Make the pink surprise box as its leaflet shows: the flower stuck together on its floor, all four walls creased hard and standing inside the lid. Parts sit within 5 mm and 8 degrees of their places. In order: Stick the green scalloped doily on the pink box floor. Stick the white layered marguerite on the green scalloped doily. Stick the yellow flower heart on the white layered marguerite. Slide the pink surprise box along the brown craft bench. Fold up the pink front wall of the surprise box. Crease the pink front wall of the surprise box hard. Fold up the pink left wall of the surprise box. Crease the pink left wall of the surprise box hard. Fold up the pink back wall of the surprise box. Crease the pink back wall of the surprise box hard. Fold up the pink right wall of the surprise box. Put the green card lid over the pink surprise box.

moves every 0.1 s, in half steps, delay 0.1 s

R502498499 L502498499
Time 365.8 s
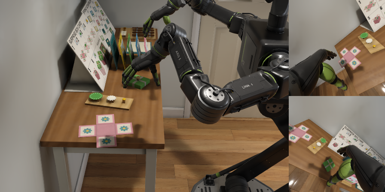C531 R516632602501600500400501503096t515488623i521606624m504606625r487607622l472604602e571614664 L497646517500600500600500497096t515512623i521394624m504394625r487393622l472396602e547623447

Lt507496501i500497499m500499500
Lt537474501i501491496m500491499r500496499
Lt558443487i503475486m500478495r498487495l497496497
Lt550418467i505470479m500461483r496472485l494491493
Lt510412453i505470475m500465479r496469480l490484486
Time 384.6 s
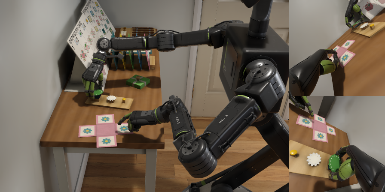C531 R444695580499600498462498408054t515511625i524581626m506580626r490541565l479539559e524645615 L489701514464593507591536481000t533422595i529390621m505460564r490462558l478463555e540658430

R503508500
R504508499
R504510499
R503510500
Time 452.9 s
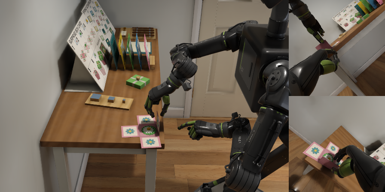C531 R514690530499600500401499488023t515528625i524566626m506565625r490540566l479539560e543659607 L550717526449585514581553477000t533422595i529390621m505460564r490462558l478463555e578685439

L503498500
hold
Rt500507500i500494500m500495500
hold
Ri500494500m500494500
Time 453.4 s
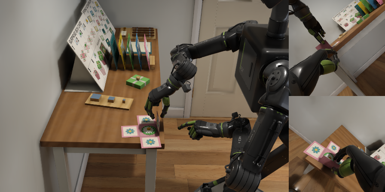C531 R514690530499600500401499489017t515531625i524563626m506563626r490540566l479539560e543659608 L550717526449585514581553477000t533422595i529390621m505460564r490462558l478463555e578685439

Rt500505500i500494500m500494500
Rt500505500i500494500m500495500
Rt500505500i500494500m500494500
Rt500505500i500494500m500494500
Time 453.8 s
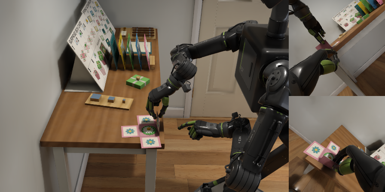C531 R514690530499600500401499489004t515537625i524555626m506556626r490540566l479539560e543659608 L550717526449585514581553477000t533422595i529390621m505460564r490462558l478463555e578685439

Rt500504500i500497500m500497500
Rt500507497i499496498m500497498r500500499l500500499
Rt501514494i498493496m499495496r500500497l500500498
R501498502500498500500t502519492i498494496m499493495l501500497
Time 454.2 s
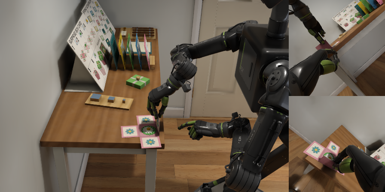C531 R514690530499600500401499489000t515539624i523551626m506553625r490540565l479539559e543659608 L550717526449585514581553477000t533422595i529390621m505460564r490462558l478463555e578685439

R500498503500494500500r500500497
R498498504498488501500i498492497m500492497r500500497l501501497
R496498505500478503500m500492496r500500497
R496498508501470502500t502516494r500500497l500500498
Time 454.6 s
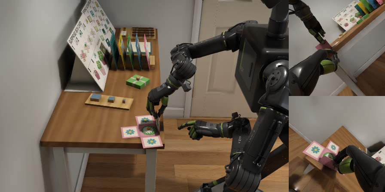C531 R514690531499600500402499482000t515541624i524553626m506553625r490540562l479539556e544658611 L550717526449585514581553477000t533422595i529390621m505460564r490462558l478463555e578685439

R495496509500466500500r500500497l500500498
R493496508498464501500
R492498509500464503500r500501497l500501498
R492498509501464502500
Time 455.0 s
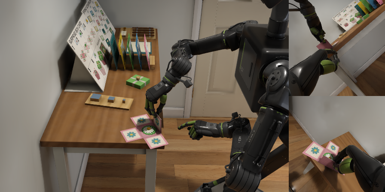C531 R512690533499600500411498454000t515541624i524552626m507553625r490540559l479540553e546655619 L550717526449585514581553477000t533422595i529390621m505460564r490462558l478463555e578685439

R491498507500464500500
R489498506500464500500r499501499l500501499
R491498505500464500500e503478520
R489498506501464502500
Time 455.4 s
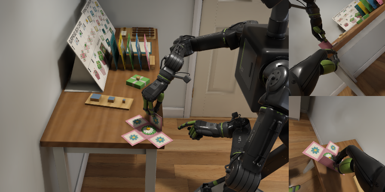C531 R510690534500600500427499432000t515541624i524552626m507553625r490541557l478541552e547652624 L550717526449585514581553477000t533422595i529390621m505460564r490462558l478463555e578685439

R489498506501464502500i498491496r500502499l500501499
R490498503500464500500
R488498501500462500500
R488498501498462501500
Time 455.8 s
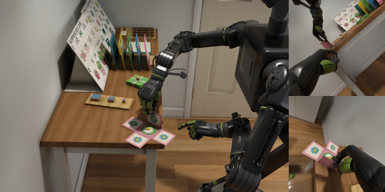C531 R507690535500600500445500417000t515541624i524552625m507553625r490543556l478542551e547648625 L550717526449585514581553477000t533422595i529390621m505460564r490462558l478463555e578685439

R490498500498464501500
R490498500501464502500
R489498499501464502500
R489498499501464502500 L502498499
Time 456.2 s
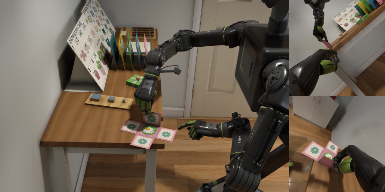C531 R505690535500600499470499405000t515541624i524552625m507553625r490543556l478542551e545647623 L550717526449585514581553477000t533422595i529390621m505460564r490462558l478463555e578685439

R489500496501464502500t503517494
R490500497498466501500
R494502505490474500500
R495504514481484502500
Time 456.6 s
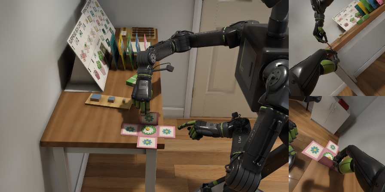C531 R502690534500600497495497400000t516541624i524552625m507553625r490543556l478542551e544648620 L550717526449585514581553477000t533422595i529390621m505460564r490462558l478463555e578685439

R499506521476494501500
R500508523473498501500
R500508520477500500500
R501508514484502499500
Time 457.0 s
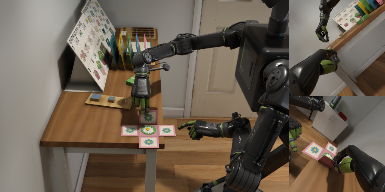C531 R502691538500597477501477403000t516541624i525552626m507553625r490543556l478542551e549654625 L550717526449585514581553477000t533422595i529390621m505460564r490462558l478463555e578685438

hold
hold
hold
hold
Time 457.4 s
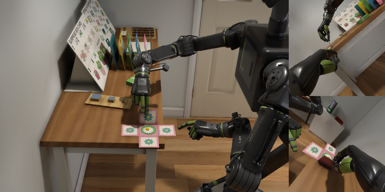C531 R501691538500596474500474404000t516541624i525552625m507553625r490543556l478542551e551655626 L550717526449585514581553477000t533422595i529390621m505460564r490462558l478463555e578684438

hold
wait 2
L487504493502504499500
L473508485500508500500
L460504478500510500500
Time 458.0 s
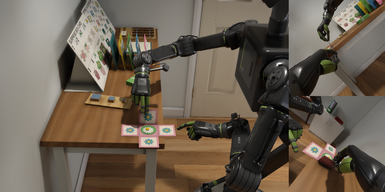C531 R501691538500596474500474404000t516541624i525552625m507553625r490543556l478542551e551655626 L546719524449585516581553474000t533422595i529390621m505460564r490462558l478463555e577682436

L458492479500510500500
L472468487500508500500e478468474
L485448494e479476486
L488440497e481480492
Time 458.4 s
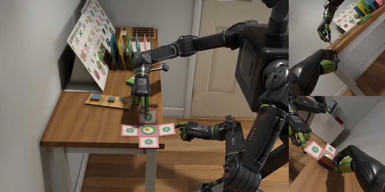C531 R501691538500596474500474404000t516541624i525552625m507553625r490543556l478542551e551655626 L540711522450585518579553470000t533422595i529390621m505460564r490462558l478463555e573675430

L482440499e481480495
L469452496e479478493
L459466494e480474490
L458486492e484476489
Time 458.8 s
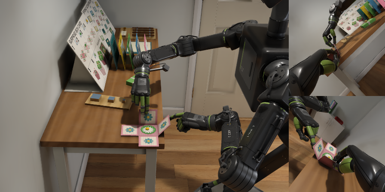C531 R501691538500596474500474404000t516541624i525552625m507553625r490543556l478542551e551655626 L534703521450585518579553470000t533422595i529390621m505460564r490462558l478463555e568671428

L460504491e491482489
L466516489e497488490
L471520489e501492492
Rt503517493m499493497 L475522491e501494494
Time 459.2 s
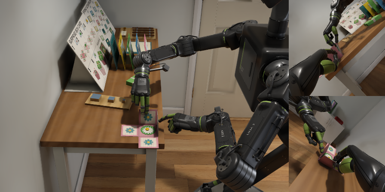C531 R501691538500596474500474404000t516541624i525552625m507553625r490543556l478542551e551655626 L526705519450585518579553470000t533422595i529390621m505460564r490462558l478463555e567667426

L479520493
L488518494
L495514496
L502514499i500501500
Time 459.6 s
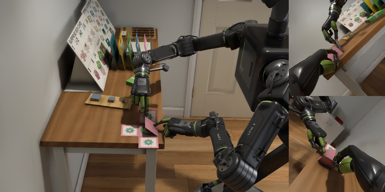C531 R501691538500596474500474404000t516541624i525552626m507553625r490543556l478542551e551655626 L523710518450585518579553470000t533422595i529389621m505460564r490462558l478463555e568667426

L504514499
hold
L503504500i500503501
hold
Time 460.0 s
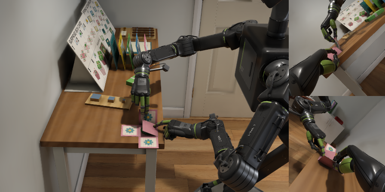C531 R501691538500596474500474404000t516541624i525552626m507553625r490543556l478542551e551655626 L523711518450584519579554471000t533422595i529387620m505460564r490462558l478463555e568668426

Li500505502
hold
hold
Li500506502
hold
Li499507503
hold
Li499507503
Li499508503
hold
Li500508503
Li500509503
hold
hold
hold
Li499509503
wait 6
Li499509503
hold
Li500510503
hold
hold
hold
Li499509502
hold
hold
Li499509503
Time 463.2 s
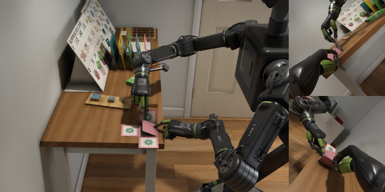C531 R501691538500596474500474404000t516541624i525552626m507553625r490543556l478542551e551655626 L523711518449584519579554471000t533422595i529391622m505460564r490462558l478463555e568668426

hold
hold
Li499508503
hold
Li499507502
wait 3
Li499507502
hold
Li499506502
hold
Ri497490496
Li499506503
hold
hold
Li499505502
Li499507502
hold
hold
Li499505501
L502502499
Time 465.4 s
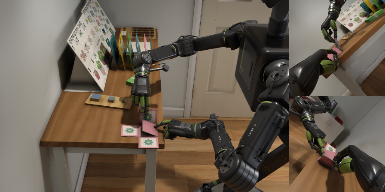C531 R501691538500596474500474404000t516541624i525552626m507553625r490543556l478542551e551655626 L523711518449584519579554471000t533422595i528391622m505460564r490462558l478463555e569668426

L502494499
L504484499
L507474499
L512468499i500503501
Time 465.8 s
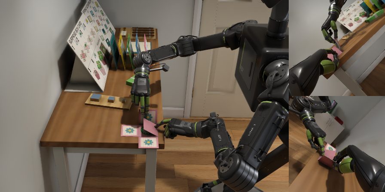C531 R501691538500596474500474404000t516541624i525552626m507553625r490543556l478542551e551655626 L524707518450585518579553470000t533422595i528395623m505460564r490462558l478463555e568667426

R503504498506500501500 L520468500i501497499e495492496
R504502492510500500500 L528472501i501495499e497496500
R505502486517500499500 L538486503e506508501
R504500482523500500500 L548500503e515520503
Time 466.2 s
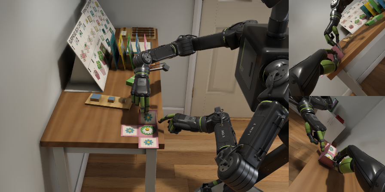C531 R501691537500598480500480402000t516541624i525552626m507553625r490543556l478542551e548653624 L529703518450585518579553470000t533422595i529391622m505460564r490462558l478463555e568667425

R504500482523500500500e472470477 L561518506e523530510
R505500484523500500500 L570532509e529538515
R504500489518500501500 L568546513e532542518
R504500492513500500500 L561552513e532540521
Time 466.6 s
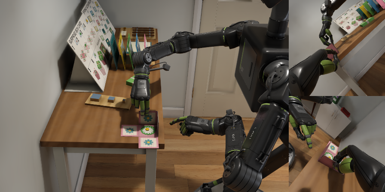C531 R501690534500600495500495400000t516541624i525552626m507553625r490543556l478542551e543647620 L543710520450585518579553470000t533422595i529391622m505460564r490462558l478463555e574675428

L545544513e524528517
R503502498503500500500t502513495i497492497m499494498 L529532508e514518512
Rt501504499i499497499m500498499 L514516505
R503500500t500499500i500501500m500501500
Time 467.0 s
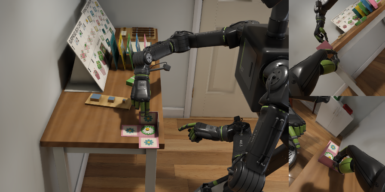C531 R501690534500600498500498400000t516541624i524553626m507553625r490543556l478542551e542647618 L550717522450585518579553470000t533422595i529391622m505460564r490462558l478463555e578679431

Rt500497500i501503500m500503500
Rt500495500i500506500m500505500
Rt500487500i501515500m500513500r500498503l500498504
Rt500489500i499511500m500510500r500498506l500499503
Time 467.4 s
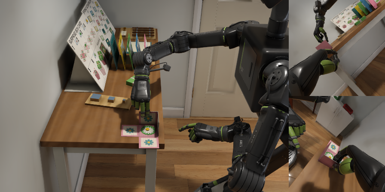C531 R501691534500600498500498400016t515532625i525563626m507563625r490542558l478541553e542647618 L550717522450585518579553470000t533422595i529391622m505460564r490462558l478463555e578679431

Rt500493500r500499504l501498506
Ri499501500r500500502l501500503
Rr500500502l500500503
Rm499500500l500500502
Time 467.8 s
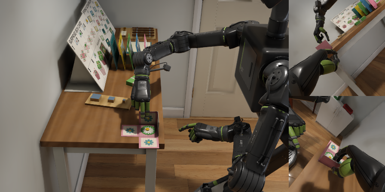C531 R501691534500600498500498400024t516528624i524566626m507566625r490541562l478540557e542647618 L550717522450585518579553470000t533422595i529391622m505460564r490462558l478463555e578679431

Rr500500502
R503494500r500500502
R503480500r500500502l500500501
R503466500r500500502
R504464499500508500500
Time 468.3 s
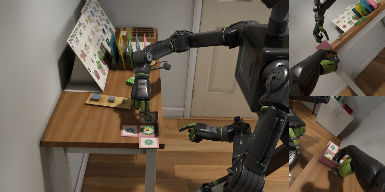C531 R502686534500600498499498400024t516528624i524566626m506566625r490541565l478540559e542645619 L550717522450585518579553470000t533422595i529391622m505460564r490462558l478463555e578679431

R508472497500518500500r500499501l501499501
R510482497497526500500r500499501
R510490497497534500500
R513496497498538501500 L503498500
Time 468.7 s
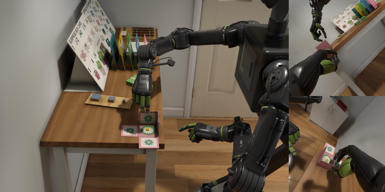C531 R503683533500600498481498402024t516528624i524566626m506566625r490540566l479539560e543643622 L550717522450585518579553470000t533422595i529391622m505460564r490462558l478463555e578679431

R515498496500538500500
R514498495500538500500
R514498495497538500500
R514498495497538500500
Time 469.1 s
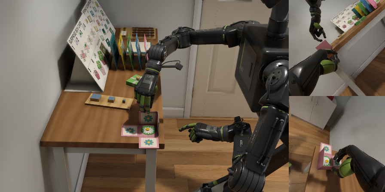C531 R506684532498600497451497413024t516528624i524566626m506566625r490540566l479539560e544644624 L550717522450585518579553470000t533422595i529391622m505460564r490462558l478463555e578679431

R515498496500538500500e500502500
R516498495500538500500e498502494
R514498495497538500500
R514500495497538500500
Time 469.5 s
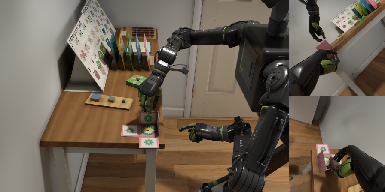C531 R508684532497600498431496428024t516528624i524566626m506566625r490540566l479539560e544645623 L550717522450585518579553470000t533422595i529391622m505460564r490462558l478463555e578679431

R516500495500538500500
R516498495500538500500
R514498495499538498500
R514498495499536498500
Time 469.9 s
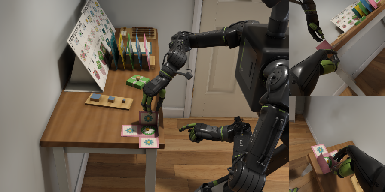C531 R511684530496600498412496453024t516528624i524566626m506566625r490540566l479539560e543648619 L550717522450585518579553470000t533422595i529391622m505460564r490462558l478463555e578679431

R515500496500538500500
R516500495500538500500e486508463
R515500493500538500500e485506458
R514498495500536500500
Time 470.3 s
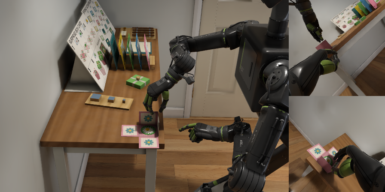C531 R514684529495600499402495480024t516528624i524566626m506566625r490540566l479539560e541651611 L550717522450585518579553470000t533422595i529391622m505460564r490462558l478463555e578679431

R513500497500532500500
R510500497500524500500
R507498499500516500500
R504498499500508500500
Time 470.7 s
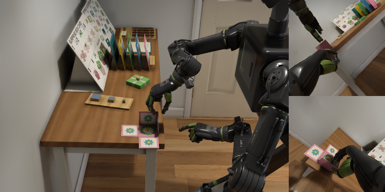C531 R515684529495600500400495496024t516528624i524566626m506566625r490540566l479539560e540653605 L550717522450585518579553470000t533422595i529391622m505460564r490462558l478463555e578679431

R503498500
hold
hold
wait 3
R500512503500500497500
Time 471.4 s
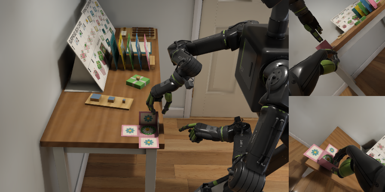C531 R515684529495600500400495496024t516528624i524566626m506566625r490540566l479539560e539653604 L550717522450585518579553470000t533422595i529391622m505460564r490462558l478463555e578679431

R495526504501502494500
R497530502501502494500
R501524502
R501512502
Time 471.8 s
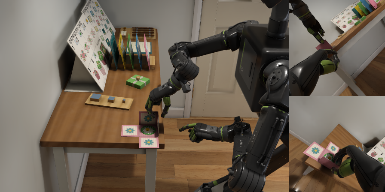C531 R515690529498600500400498497024t516528624i524566626m506566625r490540566l479539560e541656605 L550717522450585518579553470000t533422595i529391622m505460564r490462558l478463555e578679431

hold
R503498500
Rt499505500i500494500m500495500
hold
Rt500505500i500493500m500495500
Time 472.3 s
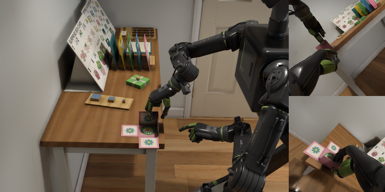C531 R515690529498600500400498497016t515531625i524562626m506563626r490540566l479539560e541656605 L550717522450585518579553470000t533422595i529391622m505460564r490462558l478463555e578679431

Rt500505500i500493500m500495500
Rt500505500i500494500m500495500
Rt500505500i500493500m500495500
Rt500505500i500494500m500495500
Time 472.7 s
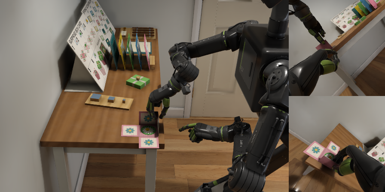C531 R515690529498600500400498497006t515536625i524555626m506557626r490540566l479539560e541656605 L550717522450585518579553470000t533422595i529391622m505460564r490462558l478463555e578679431

Rt500505500m500495500
R501498502500498500500i499497499m500495500
R500498503500492500500t501506497i498494498m500498498r500500499l500500499
R499498506500486500500t502513494i498493497m500496496r500500497l500500498
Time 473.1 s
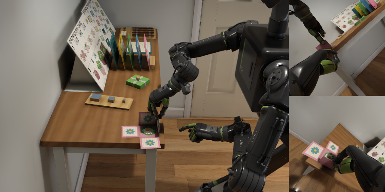C531 R515690529498600500400498496000t515538625i524551626m506552626r490540566l479539560e541656606 L550717522450585518579553470000t533422595i529391622m505460564r490462558l478463555e578679431

R497498510498478501500t502519492i498492497m500494496l501500497
R496498511498470501500i498494497r500500497e506482541
R494496512501466502500t503518493m499493497r500500497l501501497
R493496511501462502500r500500497
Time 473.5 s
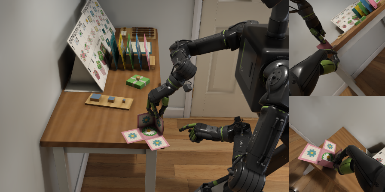C531 R514691531498600500403498478000t514539624i523548625m507553625r490540563l479539557e542653613 L550717522450585518579553470000t533422595i529391622m505460564r490462558l478463555e578679431

R493498511498462501500i499495498r500500497l500500498
R490498510498462501500r500500497l500500498
R490498510501462502500
R491496507501462502500r500501498l500501498
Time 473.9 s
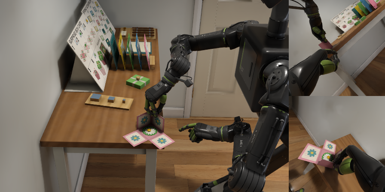C531 R511690533498600499415498448000t514539624i524548625m506553625r490540559l479540553e545650621 L550717522450585518579553470000t533422595i529391622m505460564r490462558l478463555e578679431

R491498507498462501500
R489498509498462501500
R489498506501462502500t504518493i498496498r499501499l500501499
R488498504501462502500
